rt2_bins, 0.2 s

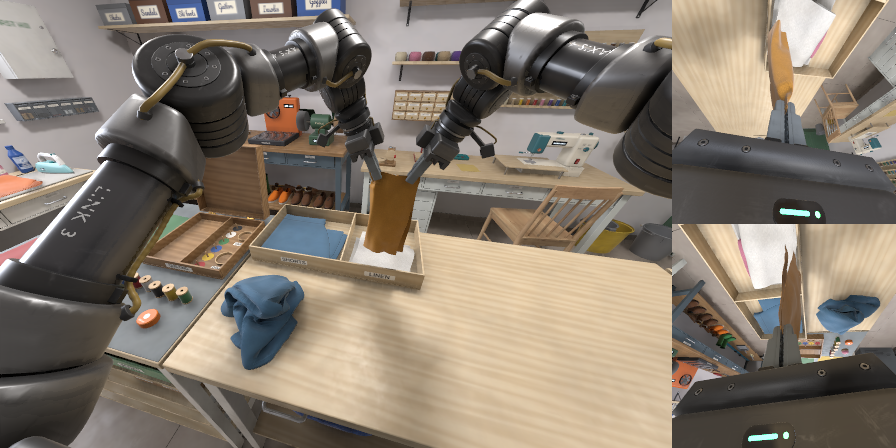R 667 -42 1240, 18 41 -89, -98 0 -20, 2. L 668 43 1241, 19 -41 -89, 98 0 21, 2. Base. Camera 125 20 1452, 80 19 -56, 23 -97 0

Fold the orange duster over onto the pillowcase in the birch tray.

0 129 128 127 128 128 128 254 130 128 127 128 128 128 253 128 128 128
